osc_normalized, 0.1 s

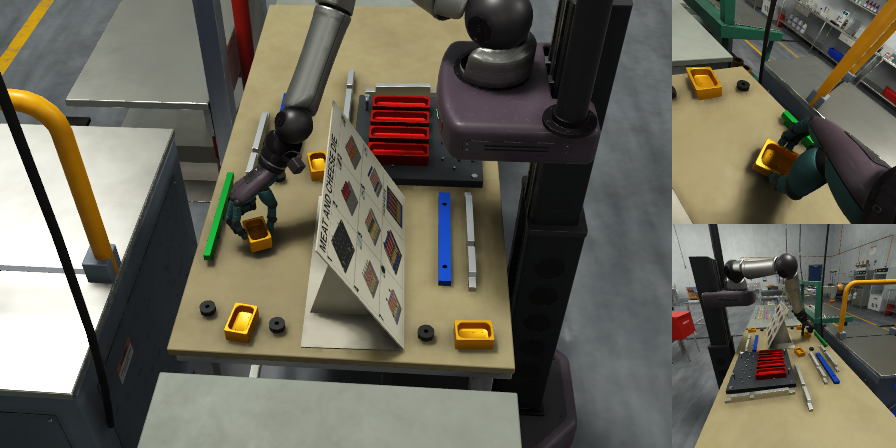R 519 92 893, -8 20 -98, 91 41 0, 40, tips 15 19 124, 24 74 125, 6 74 125, -10 40 62, -21 40 56. Base. Camera 207 1258 2058, 9 -71 -70, -100 -9 -3

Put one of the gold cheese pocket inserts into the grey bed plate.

[0.009, -0.056, 0.116, 0.001, -0.001, 0.039, 0.47, 0.000, 0.000, 0.000, 0.000, 0.000, 0.000, 0.000, 0.000, 0.000, 0.001, -0.001, -0.016, 0.000, 0.000, 0.000, 0.000, 0.000, 0.000]
